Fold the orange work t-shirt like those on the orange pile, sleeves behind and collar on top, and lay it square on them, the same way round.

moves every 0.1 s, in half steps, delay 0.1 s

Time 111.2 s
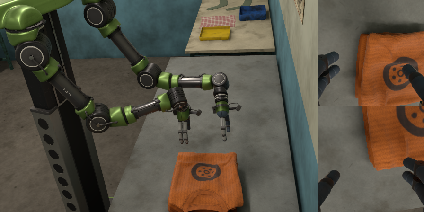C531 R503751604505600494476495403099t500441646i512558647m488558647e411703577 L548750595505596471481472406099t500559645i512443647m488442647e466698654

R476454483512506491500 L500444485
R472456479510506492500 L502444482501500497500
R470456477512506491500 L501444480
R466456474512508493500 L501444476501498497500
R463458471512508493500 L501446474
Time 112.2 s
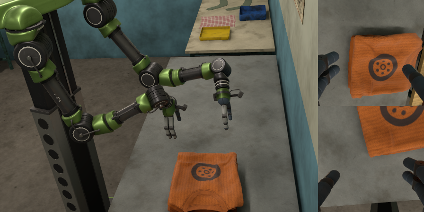C531 R491734594517598508468514406099t500441646i512558647m488558647e394709571 L549728586507596473481475405099t500559645i512443647m488442647e470695649

R447468458512506493500 L503448464503500497500
R447470458510506494500 L503450463
R451472461510506494500 L501456465
R456478465509504494500 L501462470
R466484473507504495500 L501472476
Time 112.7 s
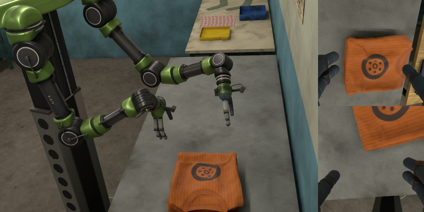C531 R481728586523596515465523409099t500441646i512558647m488558647e383711569 L550718579508596474480476405099t500559645i512443647m488442647e473692645

R476490483 L500482485
hold
hold
hold
hold
hold
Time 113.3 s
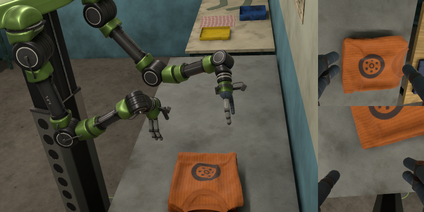C531 R479726584524596517465524410099t500441646i512558647m488558647e381712569 L551716577508596474480476405099t500559645i512443647m488442647e474690644

hold
R499504498
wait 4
R499502496t500508500i500492500m500492500 L496504495t500491500i500509500m500508500
R501504491498500501500t500511500i500489500m500488500 L494506490t500487500i500512500m500511500
R503506481498498501500t500511500i500489500m500488500 L493510481t500487500i500512500m500511500
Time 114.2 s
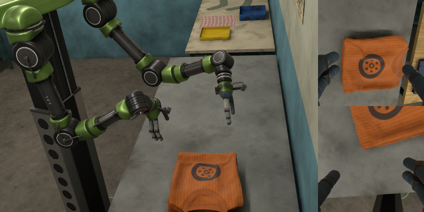C531 R479727583524596517465524410092t500445646i512554647m488554647e381712569 L550716577508596474480476405091t500555645i512447647m488446647e474690643

R505508474496498501500t500511500i500488500m500488500 L490514474t500487500i500512500m500511500
R507510469496496501500t500511500i500488500m500488500 L489518466499500498500t500487500i500512500m500512500
R510512464494498502500t500511500i500488500m500488500 L487520462t500488500i500512500m500512500
R511514461494496502500t500512500i500488500m500488500 L487522460t500488500i500512500m500512500
R510514460494496502500t500512500i500488500m500488500 L486522458499498498500t500488500i500512500m500512500
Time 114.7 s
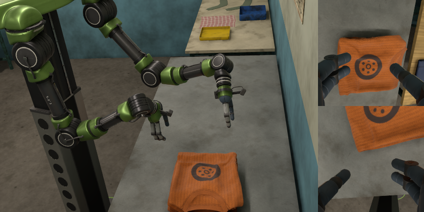C531 R481728578522596515466522409058t500462646i512537647m488536647e384711568 L549719571509596474480476405054t500535645i512464647m488463647e473690641

R510514460494496502500t500512500i500488500m500488500 L487522456t500488500i500512500m500512500
R512512459492496501500t500513500i500487500m500488500 L487524456t500488500i500512500m500513500
R512514459t500503499i500498499m500498499 L487522456t500495500i500506500m500511500
R512514459493498503500t500511497i500491498m500492498 L486522458499500498500t500496500i500505500m500506500
R510514460494498502500t500503500i500497500m500498500 L486522458m500502499
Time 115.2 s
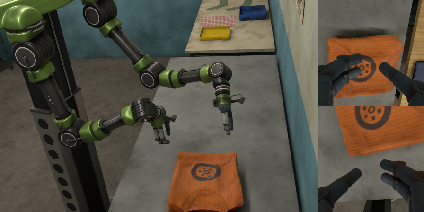C531 R483731569521597511468518407029t500476645i512523646m488522646e388711566 L547724562509596474481476405023t500520645i512479647m488480647e472690637

R511512461494496502500t500511497i500491498m500492498 L486522458t500493498i500506499m500504498
R510514460494496502500t500500501i500499501m500499501 L488522458499500498500t500498500i500501500m500502500
R511514461494496502500t500504499i500497499m500497499 L488522458t500495498i500504499m500505499
R512514459493496503500t500510497i500492498m500492498 L487522456t500502501i500500501m500500501
R512514459t500501500i500499500m500499500 L486524458
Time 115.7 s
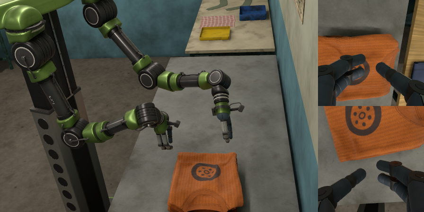C531 R485734561519598508470514406016t500484644i512517646m488517646e392710564 L544728554510596474481476405014t500515644i512484646m488485646e471688633

R512512459494496502500t500504498i500496499m500496499 L486524458499500498500i500499500
R510512460494496502500t500492503i500505502m500504502 L486524458
R510514460493496503500 L488522458m500499500
R511514461 L487522456
R513514461494498500500 L488522458499498498500
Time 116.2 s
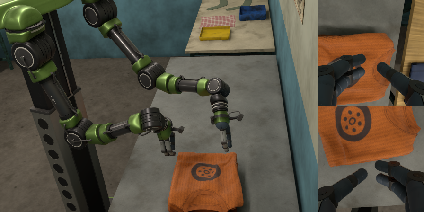C531 R488736553517598505472509404016t500483645i512516646m488516646e396708561 L542732545511596474480476405017t500518645i512483646m488483647e471686629

R513512461494498500500 L486522458
R510512460492496501500 L486522458
R510512460493496503500 L486522458499500498500
R510514460494496502500 L486522458
R511514461494496502500 L486522458
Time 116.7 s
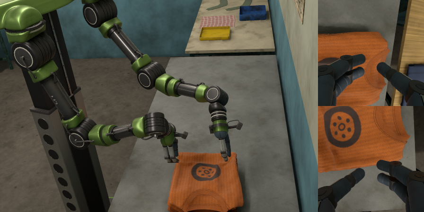C531 R490739545516599501474505403018t500482645i512517647m488517646e400707558 L540737537512596474481476405018t500518645i512483646m488483647e471683624

R511512463494496502500 L489520461
R509512469 L489520466499500498500
R507508474496498501500 L491514471
R505506479 L492512480
R502504489
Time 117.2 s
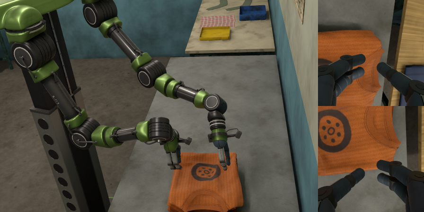C531 R492741538514599498476502403018t500482645i512517647m488517646e403705556 L538741529512596474481476405018t500518645i512483646m488483647e472678619

R500502496498500501500
hold
hold
hold
hold
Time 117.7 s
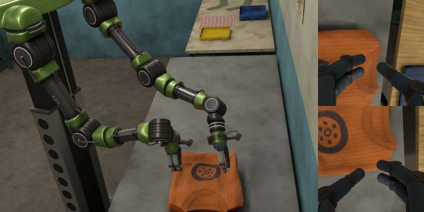C531 R493741536514599497476501403018t500482645i512517647m488517646e404705555 L537741528513596473481476405018t500518645i512483646m488483647e472678619

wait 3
R499504503 L498504501
R499514503e500512500 L498514501e501512497
R499530503e500528500 L498528501e501528497
R498546501e500546500 L498546501e500544500
R498562501e500554500 L498562501e501550497
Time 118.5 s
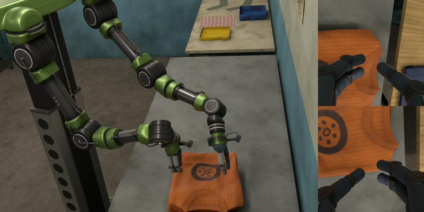C531 R493745537514599497476501403018t500482645i512517647m488517646e404708555 L537745528513596473481476405018t500518645i512483646m488483647e472681619

R498568501e498558501 L498568501e503552497
R498566501e498558501 L498566501e501554497
R498562501e500558500 L498560501e502556499
R498560501e500558500 L499560503e502556499
R498558501e500558500 L499558503e502556499
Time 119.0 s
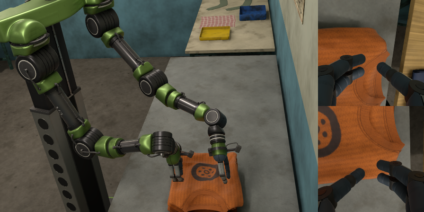C531 R493757536514599497476501403018t500482645i512517647m488517646e404720555 L537758528513596473481476405018t500518645i512483646m488483647e473692618

R498558501e500558500 L499558503e502556499
R499558503e500558500 L498556501e500556500
R499558503e500558500 L498556501e500556500
R499556503e502558499 L498556501e500558500
R498550501e502558499 L498550501e498560501
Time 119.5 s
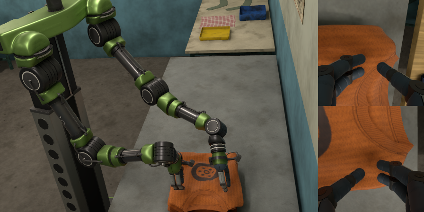C531 R493769537514599497476501403018t500482645i512517647m488517646e404731555 L537769528513596473481476405018t500518645i512483646m488483647e473703618

R498536501e504548499 L499538503e498554501
hold
hold
hold
L496502501
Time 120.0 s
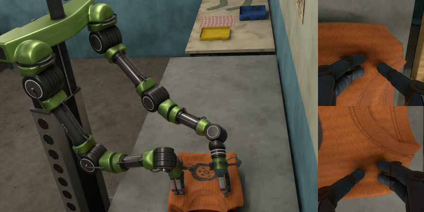C531 R493773537514599497476501403018t500482645i512517647m488517646e404737555 L538774528513596473481476405018t500518645i512483646m488483647e472710619

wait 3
R498504501
R498508501 L498506501
R500512500 L498510501
R500514500
R501514502 L499506503
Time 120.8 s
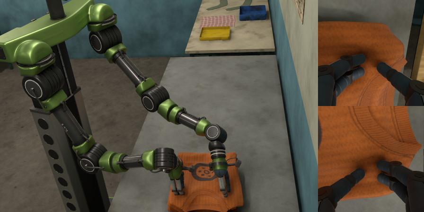C531 R493774536514599497476501403018t500482645i512517647m488517646e404737555 L537775528512596473481476405018t500518645i512483646m488483647e472710618

hold
R497504503
R496500501
R498500501 L498502501
R498502501m500501500
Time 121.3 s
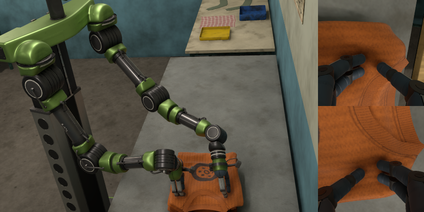C531 R493775537514599497476501403018t500482645i512517647m488517646e404738555 L537775528512596473481476405018t500518645i512483646m488483646e472710618

R498504501 L498502501
R498504501m500501501 L498502501
hold
L498504501
hold
Rm500501500
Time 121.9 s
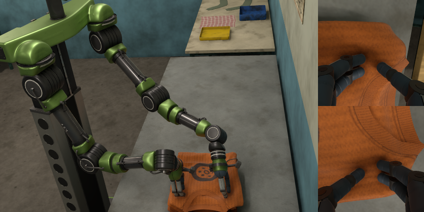C531 R493776536514599497476501403018t500482645i512517647m488517647e404738555 L537775528513596473481476405017t500518645i512483646m488483646e473709618

R501504502
hold
hold
R498502501 Lm500499500
L498502501
Rm500501500 Lm500499501
hold
L498502501m500499501
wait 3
Rm500501501 Lm500498500
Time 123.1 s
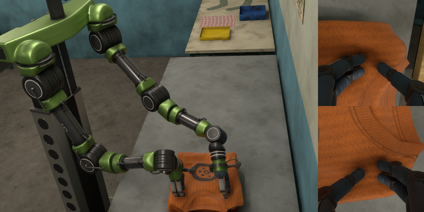C531 R493776536514599497476501403019t500482645i512517647m488517647e404738555 L537776528513596473481476405018t500518645i512483646m488483646e473709618

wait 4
L501502502
R498504501
hold
Ri500499500 L498502501
hold
Ri500500501 L496502501m500498501
R496502501i500501500 L494502502
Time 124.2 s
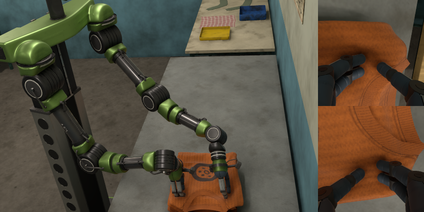C531 R493776536514599497476501403018t500482645i512517647m488517647e404738555 L537776528513596473481476405018t500518645i512483646m488483646e473709618

R494504502 L491504504
Rm500502500 L488504503
R493504503 L486504503
R491502504 L484504502
R488504503 L484504502m500498501
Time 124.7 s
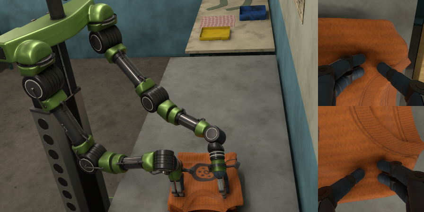C531 R492776537514599497476501403019t500482645i512518646m488517646e403738556 L536776528513596473481476405018t500518645i512483646m488483646e471711619

R490504502 L482504503i500499501
R490504502i500499500 L483506505
R491504504 L484506504
R491504504 L486506503
R493504503 L486506503
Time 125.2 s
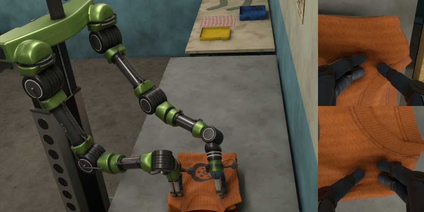C531 R490777537514599497476501403018t500482645i512517646m488517646e401739556 L533776529513596473480476405018t500518645i512483647m488483647e469714620

L486506503
R494504500
hold
R496506501m500502501 L494506502
Ri500501500
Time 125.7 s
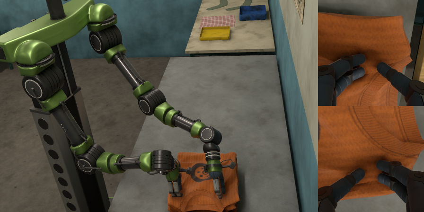C531 R490777537514599497476501403018t500482645i512517647m488517646e401739556 L532777529513595473480476405017t500518645i512483647m488484647e468715621

Ri500501501m500502502 Lm500497502
hold
hold
hold
Ri500501500
Lm500496501
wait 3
Li500499500m500495501
hold
hold
Rm500503501
hold
hold
Ri500502500
hold
Lm500495502
hold
Ri500501500
hold
R496504501m500503500 L494506502
hold
R492506501 L491506504
R490504502m500503501 L488506503
R488504503i500500501 L484506504m500494501
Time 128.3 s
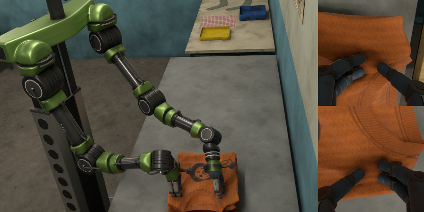C531 R489777537514599497476501403019t500482645i512518646m488517646e400739557 L532777529513595473481476405018t500518645i512483646m488483647e467716621

R490506502 L484506504
R490506502 L486506503
L488508503m500495502
Rm500502502
hold
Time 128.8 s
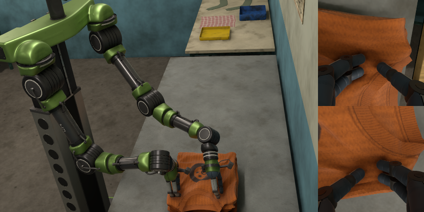C531 R488777537514599497476501403019t500482645i512517647m488518646e399739557 L530777529513595473480476405018t500518645i512483647m488482646e466718622

Lm500496502
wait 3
Ri500501500
R496502501 L494504502
R496494501e498490501 L494496502e498490501
R498482501e498478501 L494484502e500478500
R498466501e500460500 L496468501e500460500
R500450500e500450500 L498450501m500497501e500450500
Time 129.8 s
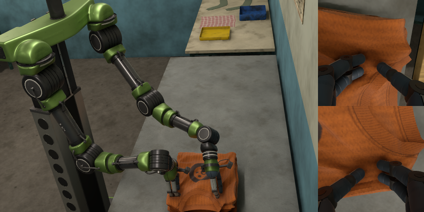C531 R488775537514599497476501403019t500482645i512517647m488518648e399737557 L529775529512596474480476405019t500518645i512482647m488481648e465715622

R499436503m500500499e502444499 L498434501m500499500e500444500
R501432502i500499500m500498499e502442499 L498432501i500501500m500503499e500442500
R499434503e502442499 L498434501e500442500
R498438501e502442499 L498440501m500503499e500442500
R498444501e500442500 L498444501m500502499e502442499
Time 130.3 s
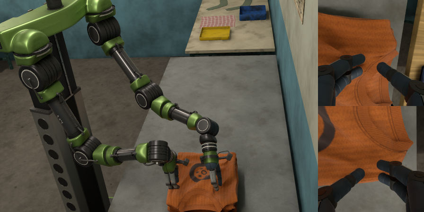C531 R488763538514599497476501403019t500482645i512517647m488518647e399726557 L529763529513596473481476405019t500518645i512483647m488481647e465704622

R498444501e500442500 L499444503e502442499
R499444503e500442500 L499444503e502440499
R499442503e500442500 L499442503e502440499
R499442503e500442500 L498442501e502440499
R498444501e500442500 L498442501e502440499
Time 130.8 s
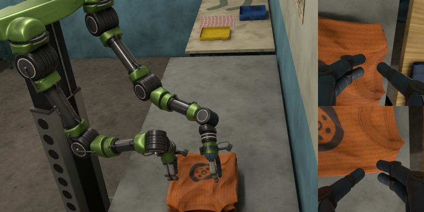C531 R488751538514599497476501403018t500482645i512517647m488517647e399714557 L529752529512596473481476405018t500518645i512483647m488482647e465693622

R498444501e500442500 L498442501e501440497
R498444501e500442500 L498442501e502440499
R498444501e500442500 L498442501e502440499
R498442501e500442500 L498442501e502442499
R498446501e500442500 L499446503e502442499
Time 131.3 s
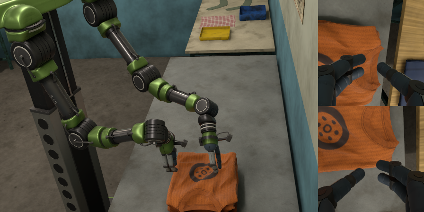C531 R488740538514599497476501403018t500482645i512517647m488517647e399703557 L529740529512596473481476405018t500518645i512483647m488482647e465682622

R498448501e500442500 L499448503e502442499
R499454503e498442501 L499454503e502440499
R499464503e498452501 L498464501e501448497
R499478503e498468501 L498478501e501466497
hold
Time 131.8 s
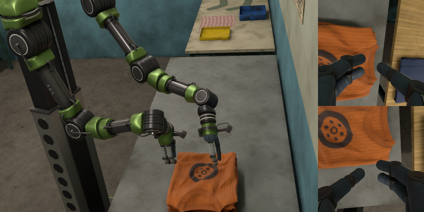C531 R488731538514599497476501403018t500482645i512517647m488517647e399693557 L529731529512596473481476405018t500518645i512483647m488482647e466671622

hold
hold
R496498501t500498500i500503500m500502500 L500496504t500503500i500497500m500498500
R494498502t500489500i500511500m500511500 L500494511t500511500i500489500m500490500
R490496506501502497500t500481500i500519500m500519500 L500490517t500519500i500481500m500481500
R486494508t500475500i500525500m500525500 L502488521t500525500i500475500m500475500
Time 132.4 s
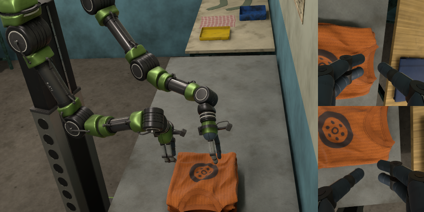C531 R487730538514599497476501403029t500476646i512522647m488522647e398692557 L529729530513596473481476405029t500524646i512478647m488478647e465671623

R482492509503502497500t500473500i500528500m500527500 L504484526t500527500i500472500m500472500
R480492510503504497500t500473500i500529500m500528500 L504480533499500498500t500528500i500471500m500472500
R477492511505504496500t500476500i500524500m500528499 L506476536t500526500i500476500m500476500
R477490511505504496500t500477499i500522499m500522499 L505476539t500520500i500478499m500478499
R475490514505504496500i500515499m500515499 L507474540499498498500t500512500i500485499m500485499
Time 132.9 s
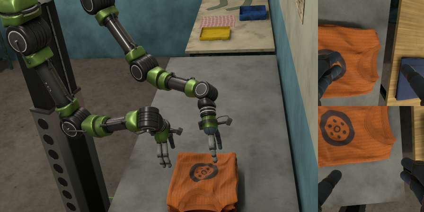C531 R484728539516599499474503403108t500437646i512562648m488563648e394694559 L530726535513595473480476405108t500564646i512438647m488439648e464675627

R475488514505504496500 L507476540t500508499m500491499
R475490514505504496500 L507476540m500496500
R473490513505504496500i500501500 L507476540i500499500
R475490512505504496500 L505476541497500499500
R473490513505506496500 L507474540
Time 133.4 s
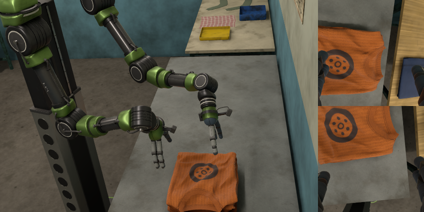C531 R480726542519598502472507404126t500425645i512574646m488574647e389695561 L532721543514595473481476405126t500575645i512426646m488425647e462678632

R475490514505506496500 L507474540
R475490514 L507474540
R475490514505504496500 L505476541499500498500
R475490512505504496500 L507476540
R473490513505504496500 L505476541
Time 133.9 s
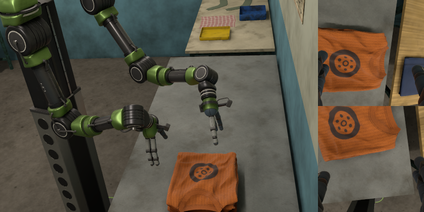C531 R475724544522598504469511406126t500425645i512574646m488574647e383696564 L534716551515595471481474405126t500575645i512426646m488426647e462681636

R473490513505504496500 L505474541
R475490512505504496500 L505474541
R475490514505504496500 L507476540499500498500
R475490514505506496500 L507476540
R475490514 L507476540
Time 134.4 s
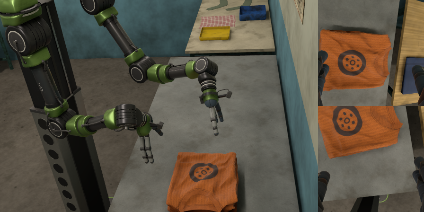C531 R470722547525597507467515407126t500425645i512574646m488574647e378697566 L536711558516594471481474405126t500575645i512426646m488426647e461682640

R475492512505504496500 L505476541499500498500
R475490512504504494500 L506474538
R473492513504504494500 L507476540
R475490512505506496500 L506474538499498498500
R473490513505504496500 L505476541
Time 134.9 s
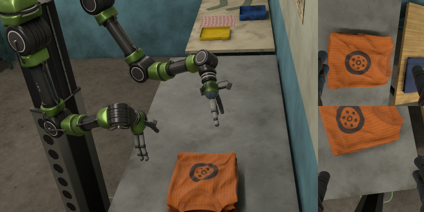C531 R466720549528596509464519409126t500425645i512574646m488574647e372697569 L537706566517594471480474405126t500575645i512426646m488426647e461683643

R475490514505504496500 L505476541
R474490515505504496500 L505476541
R475490512503504497500 L505476541497500499500
R475490512503506497500 L507474540
R475490512505504496500 L507476540
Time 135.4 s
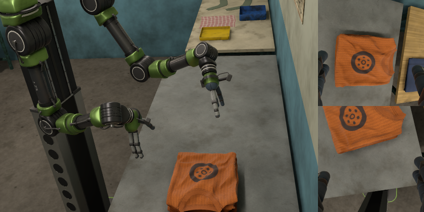C531 R461717552531595511462523410126t500425645i512574646m488574647e367697572 L539701574518594470481473406126t500575645i512426646m488426647e462684646

R475490514505504496500 L506474538
R475492512505504496500 L506476536
R478494511503504497500 L504478533
R480494510503504497500 L503482529499500498500
R484496508 L502488523
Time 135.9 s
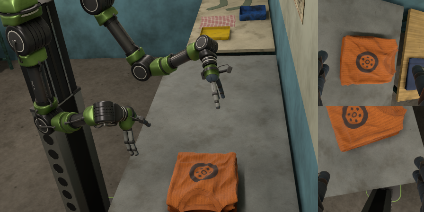C531 R457716554533593512460526412126t500425645i512574646m488574647e362697576 L541696581518593469481473406126t500575645i512426646m488426647e463684649

R488496507 L500490517
hold
L500498506
L499500503
hold
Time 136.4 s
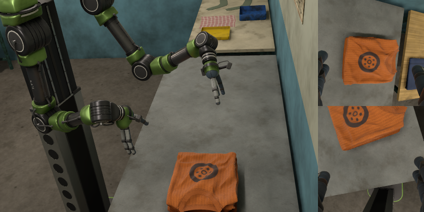C531 R455715555534593513459527413126t500425645i512574646m488574647e361696577 L541695583519593469481473406126t500575645i512426646m488426647e463684650

hold
hold
hold
hold
hold
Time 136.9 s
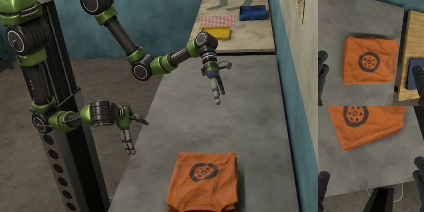C531 R455715555534593513459527413126t500425645i512574646m488574647e361696577 L541695584519593469481473406126t500575645i512426646m488426647e463684650

hold
hold
hold
hold
hold
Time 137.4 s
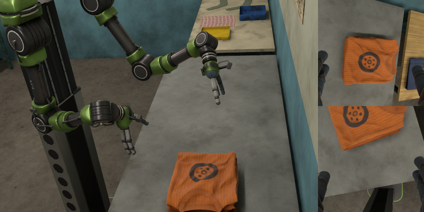C531 R455715555534593513459527413126t500425645i512574646m488574647e361696577 L541695583519593469481473406126t500575645i512426646m488426647e463684650

done
